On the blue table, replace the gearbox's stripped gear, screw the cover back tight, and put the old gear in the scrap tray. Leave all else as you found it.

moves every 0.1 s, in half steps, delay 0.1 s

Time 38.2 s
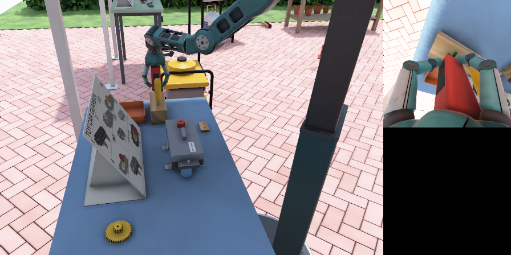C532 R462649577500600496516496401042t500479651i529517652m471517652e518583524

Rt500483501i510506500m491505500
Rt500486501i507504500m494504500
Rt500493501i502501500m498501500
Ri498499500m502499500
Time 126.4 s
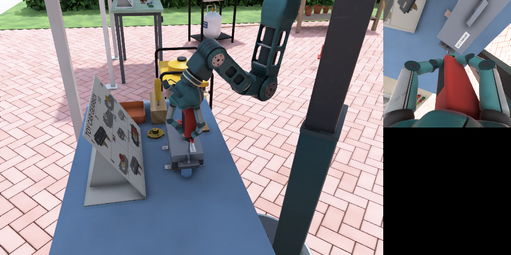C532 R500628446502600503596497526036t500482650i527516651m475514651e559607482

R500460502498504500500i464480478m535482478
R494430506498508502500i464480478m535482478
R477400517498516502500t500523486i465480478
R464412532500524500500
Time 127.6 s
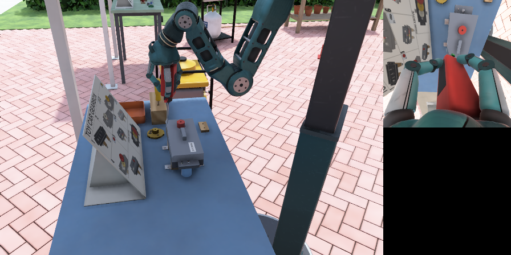C532 R482610479501600500595499469035t500482650i527516652m475514652e539603481

R525506594500538500500
R525508590502538500500
R525518588502538500500
R525530582500536500500
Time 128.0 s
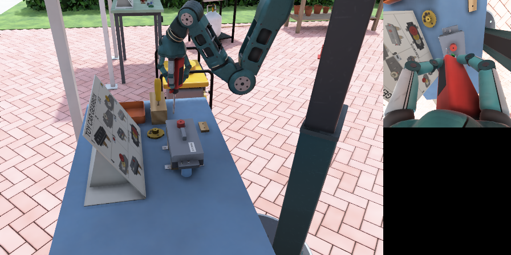C532 R487612500500600500582500443035t500482650i527516652m475514652e544604488

R519546555500526500500
R508554527502514500500
R504536508502506500500
R502512502
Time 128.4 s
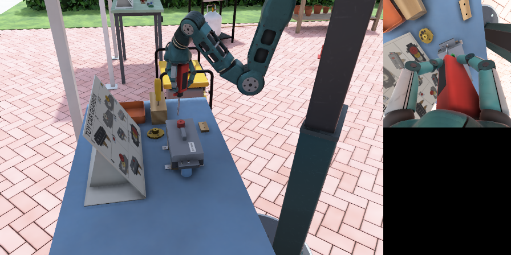C532 R491622510500600499571499430035t500482650i527516652m475514652e552606491

R500500500
hold
hold
hold
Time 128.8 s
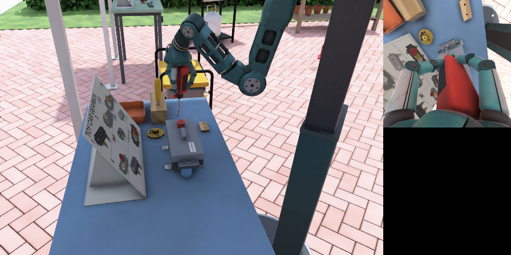C532 R491623510500600500571500429035t500482650i527516652m475514652e554607490

hold
R500504494
R498510492
R498512492
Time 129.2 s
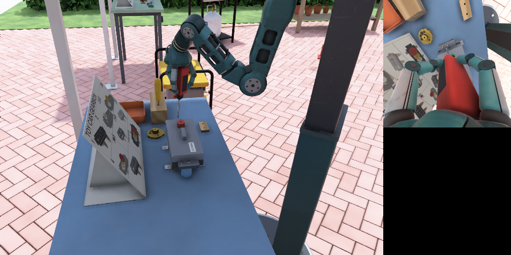C532 R491624510500600500571500429035t500482650i527516652m475514652e554607490

R498510496
R498508498
R500504500
R500502500
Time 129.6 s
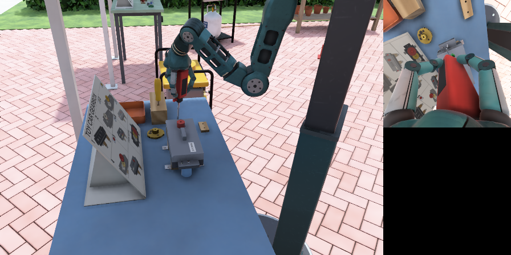C532 R490626509500600500571500429035t500482650i527516652m475514652e556607490

hold
R502500502
R504498504
R504498504t500522487m534482478
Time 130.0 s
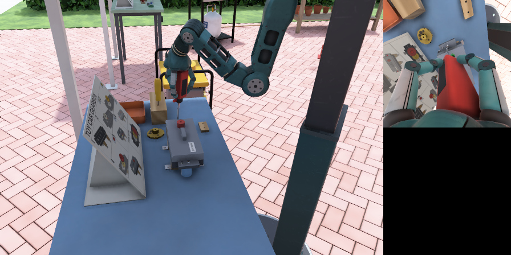C532 R490627509500600500571500430035t500482650i527516652m475514652e556607490

R504498502
R504498504
R504498504
R504496504
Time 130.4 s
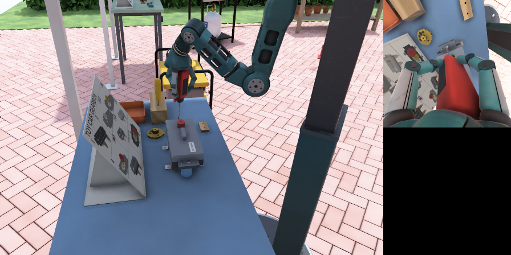C532 R491627510500600500571500429035t500482650i527516652m475514652e557607490

hold
R502498502
R504498504m534482479
R504498504
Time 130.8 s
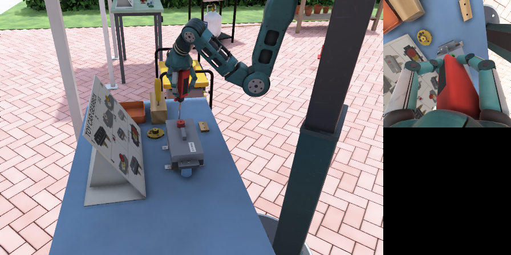C532 R492626510500600500571500429035t500482650i527516652m475514652e557607490

hold
R502498502
hold
R500498498
R498498496i464480478m534482479
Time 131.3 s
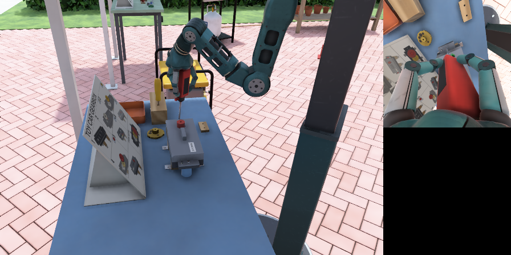C532 R492626511500600500571500429035t500482650i527516652m475514652e558607490

R498498496i464480478m534482479
R498498496i464480478m534482479
R496498496i464480478m534482479
Ri464480478m534482479
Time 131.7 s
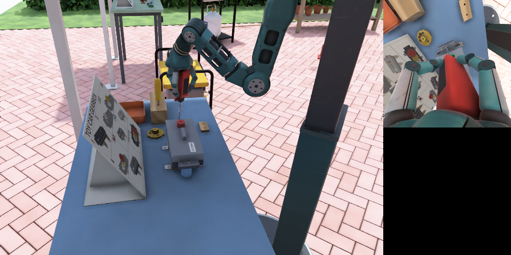C532 R492626510500600500571500429035t500482650i527516652m475514652e557607490

Ri464480478m534482479
Ri464480478m534482479
R502494500i464480478m534482479
R502488500i464480478m534482479
R500484500i464480478m534482479
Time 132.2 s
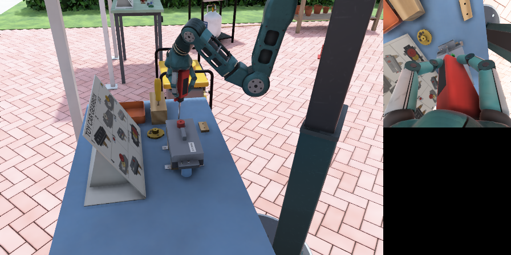C532 R491626510500600500571500429035t500482650i527516652m475514652e557607490

R500486500i464480478m534482479
R500490500i464480478m534482479
R500492500i464480478m534482479
Ri464480478m534482479
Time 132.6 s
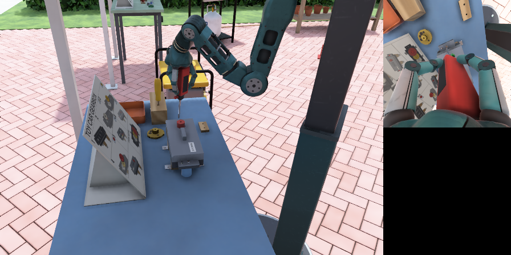C532 R491624510500600500571500429035t500482650i527516652m475514652e555607490

Ri464480478m534482479
Ri464480478m534482479
Ri464480478m534482479
Ri464480478m534482479
Ri464480478m534482479
R500500502500500498500i464480478m534482479
R492510506498500492500i464480478m534482479
R484518507495502488500i464480478m534482479
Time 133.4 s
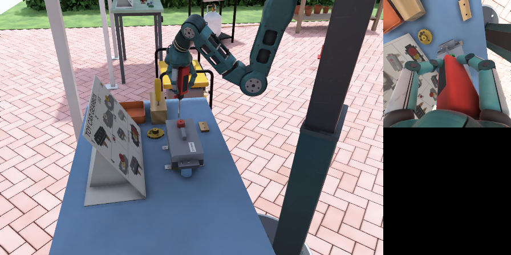C532 R491624510500600500571500430035t500482650i527516652m475514652e555607490

R486522503497502490500i464480478m534482479
R494522502i464480478m534482479
R502512500i464480478m534483479
Ri464480479m534483479
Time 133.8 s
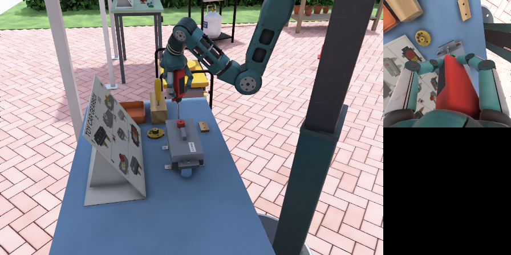C532 R488627511507600498570494429035t500482650i527516652m475514652e551606491

Ri464480478m534483479
R500512500i464480478m534483479
Ri464480478m534483479
Ri464480479m534483480
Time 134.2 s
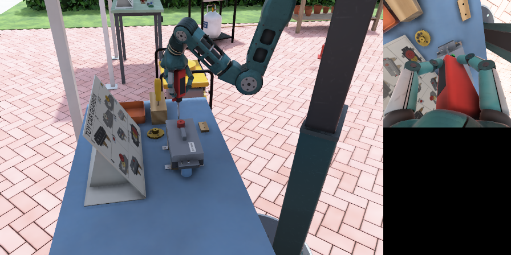C532 R489627511506600498570494429035t500482650i527516652m475514652e551606491

Rt500522488i464480479m534483480
Ri464480478m534483479
Ri464480478m534483479
R502512500i464480478m534483479
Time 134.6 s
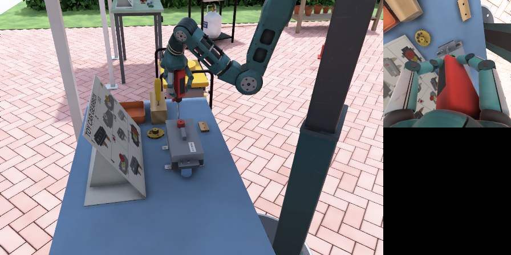C532 R489627511506600498570494429035t500482650i527516652m475514652e551606491

Ri464480478m534483479
Ri464480478m534483479
Ri464480478m534483479
Ri464480478m534483479
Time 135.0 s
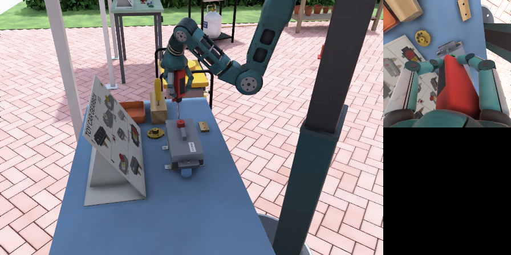C532 R489628511506600498570494429035t500482650i527516652m475514652e551606491

R502512500i464480478m534483479
Ri464480478m534483479
Ri464480478m534483479
R502512498i464481478m534483479
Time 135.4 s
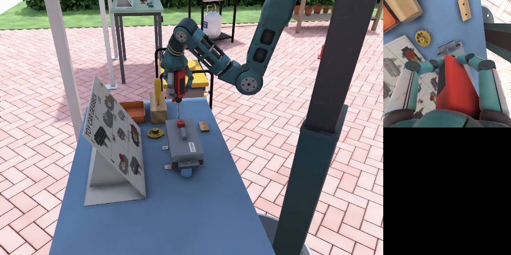C532 R489628511506600498570494429035t500482650i527516652m475514652e551606491

Ri464481478m534483479
Ri464481478m534483479
R502512500i464481478m534483479
Ri464481478m534483479
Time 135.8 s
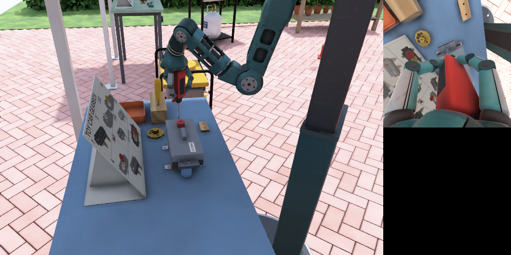C532 R489628511506600498570494429035t500482650i527516652m475514652e551606491

Ri464481478m534483479
Ri464481478m534483479
R504512498i464481478m534483479
Ri464481478m534483479
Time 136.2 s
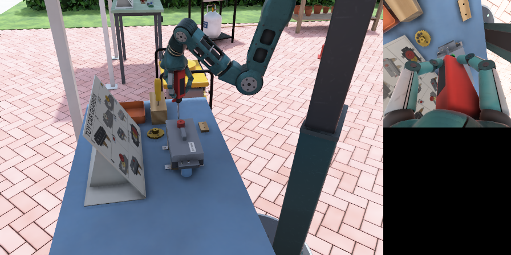C532 R489628511506600498570494429035t500482650i527516652m475514652e551606491

R502512500i464481478m534483479
Ri464481478m534483479
R502512500i464481478m534483479
Ri464481478m534483479
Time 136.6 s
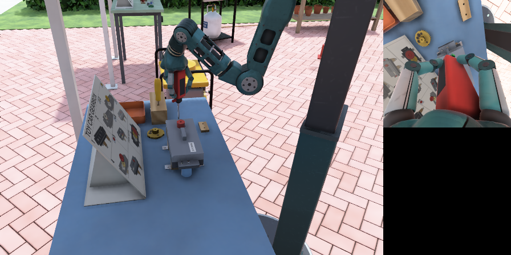C532 R489628511506600498570494429035t500482650i527516652m475514652e551606491

Ri464481478m534483479
Ri464481478m534483479
Ri464481478m534483479
R502512498t500522487i464481478m534483479
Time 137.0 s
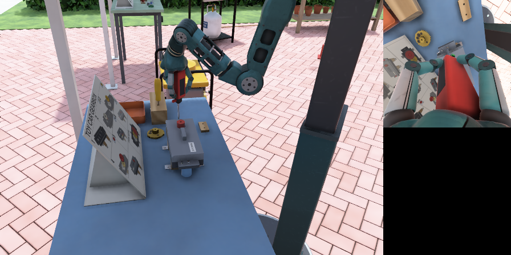C532 R489628511506600498570494429035t500482650i527516652m475514652e552606491

Ri464481478m534483479
Ri464481479m534484480
Ri464481479m534484480
Ri464481479m534484480
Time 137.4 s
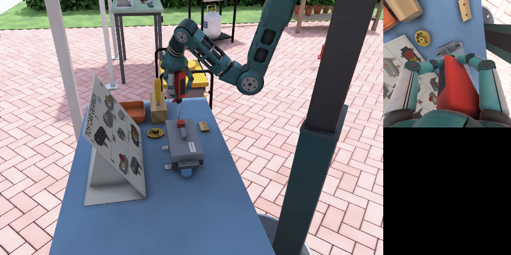C532 R489628511506600498571494430035t500483650i527516652m475514652e552606491

Rt500521488i464481479m534484480
R500510500i464481479m534484480
R500506500500498500500i464481479m535484480
R502500500500496500500i464481479m535484480
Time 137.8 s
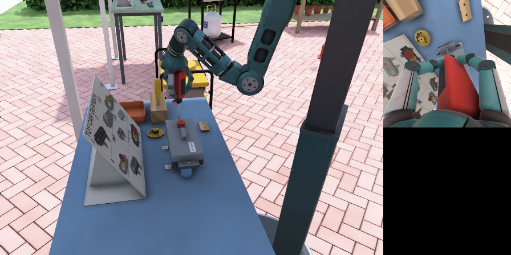C532 R489628511507600498572494431035t500483650i527516652m475514652e552606491

R502494500500498498500i464481479m535484480
R504488502500502500500i464481478m535484479
R513474511500510502500i464481478m535484479
R527464522502520502500i464481478m535484479
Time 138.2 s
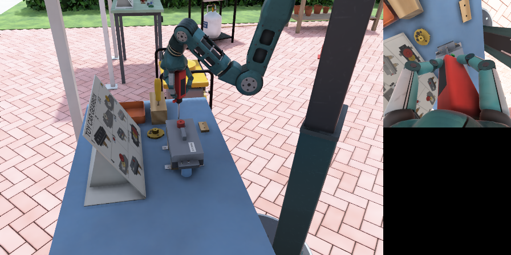C532 R489628511507600498574493433035t500482650i527516652m475514652e552607491

R546470535504528502500
R566484542506534502500
R581522519504532502500
R581552493504526504500
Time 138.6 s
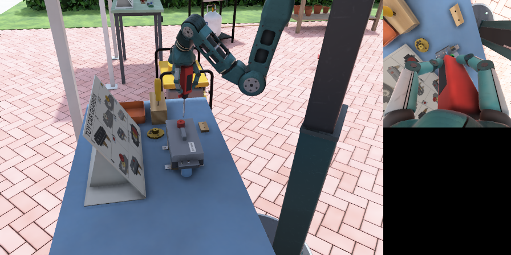C532 R498625517505600498561496421035t500482650i526515652m474515653e557607491

R564568472502518504500
R546574465502512502500
R528568474502508502500
R515554489502506502500
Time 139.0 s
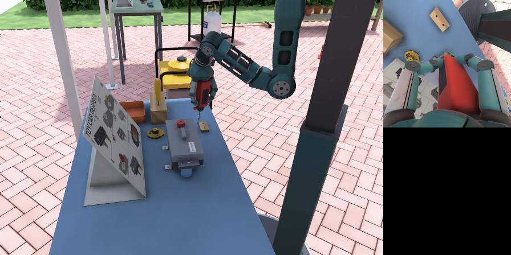C532 R512639513501600499548499412035t500483650i526515652m474515653e580607486

R506530498500504500500
R502510502
hold
hold
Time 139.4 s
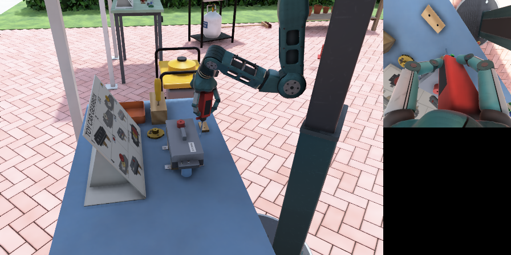C532 R514647511500600500545500411035t500483650i526515652m474515653e585606486

R500498498
R500498498500500502500
R502498500
hold
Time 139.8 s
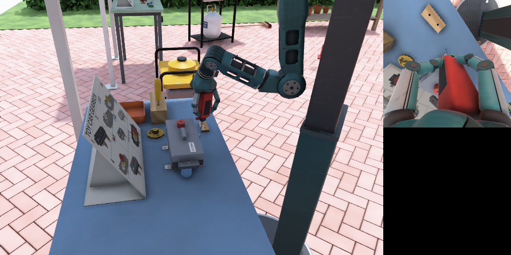C532 R514647511500600500545500411035t500483650i526515652m474515653e585606486

hold
R498498500
R494500496500502500500
R490502493500504500500
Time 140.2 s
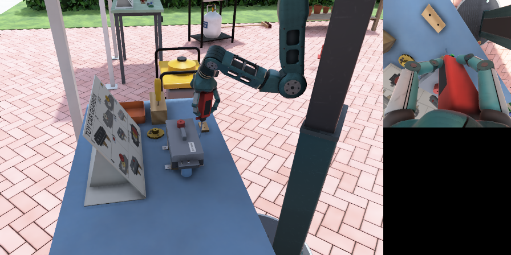C532 R514647511500600500545500411035t500483650i526515652m474515653e585606486

R486502493
R486500493
R486500493
R484498491
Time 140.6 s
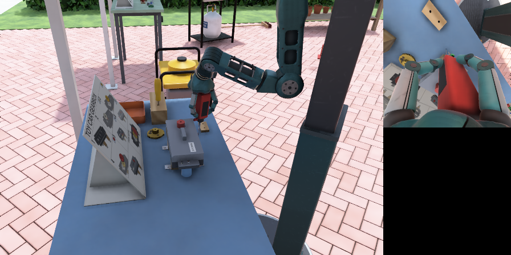C532 R512648510500600500544500410035t500483650i526515652m474515653e583607487

hold
hold
hold
R510498505
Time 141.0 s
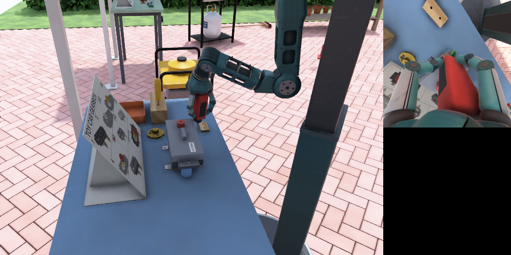C532 R510648509500600500544500410035t500483650i526515652m474515653e581607487

R518496509
R521488513
R519482515500502500500
R502480530500508500500t500522487i466480478m535480477
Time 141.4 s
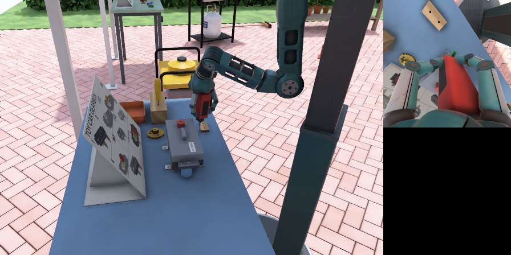C532 R513647511500600500544500410035t500483650i526515652m474515653e584606486

R481480549500516500500
R464476570500522498500
R453472583500524498500
R449470589500522500500
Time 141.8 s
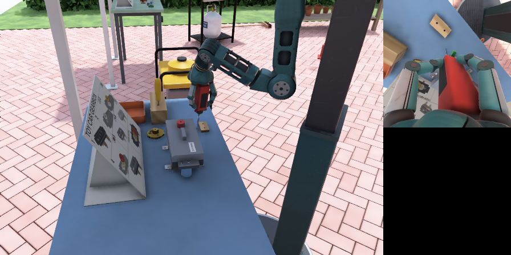C532 R510643521500600500534500406035t500483650i526515652m474515652e575608486

R451470589500520500500
R451470589502516500500
R447470587502514500500
R441472583502512500500
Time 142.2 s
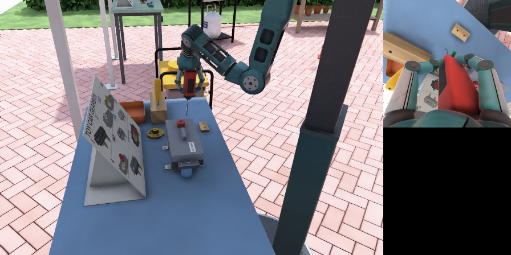C532 R499637541500600499519499402035t500483650i526515652m474515652e555607495

R437474581502510500500
R433476578500508500500
R431476576500506500500
R428480570
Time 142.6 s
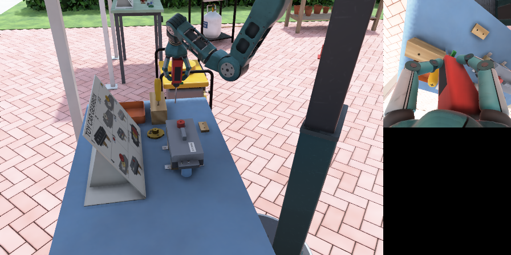C532 R485632559500600499511499401035t500483650i526515652m474515652e537600509

R422482564
R431486550502500502500
R446490533
R467494516
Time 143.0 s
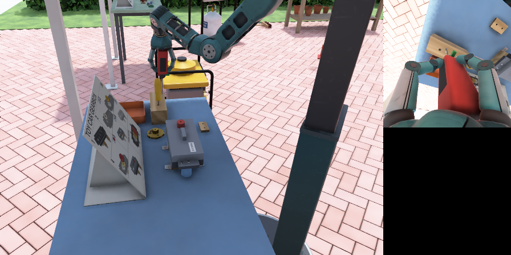C532 R469628573501600499510499400035t500483650i526515652m474515652e523588520

R488496503
hold
R502498498
hold
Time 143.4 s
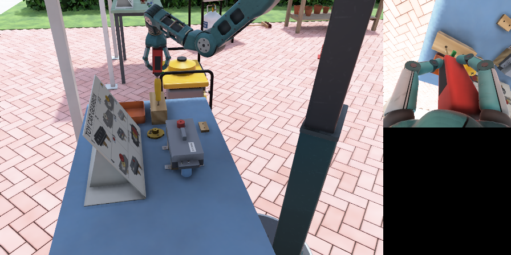C532 R465628575500600500510500400035t500483650i526515652m474515652e520585522

hold
hold
R492508506494500496500
R487516511490500491500
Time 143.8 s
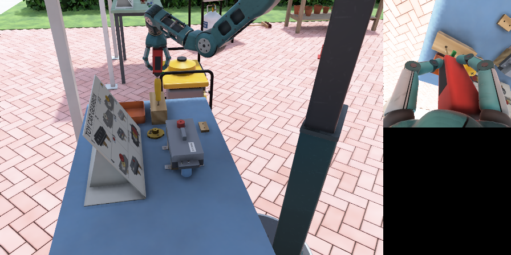C532 R465628575500600500510500400035t500483650i526515652m474515652e520585521

R489518511490500491500
R492520508494500494500
R496522504
R500522498
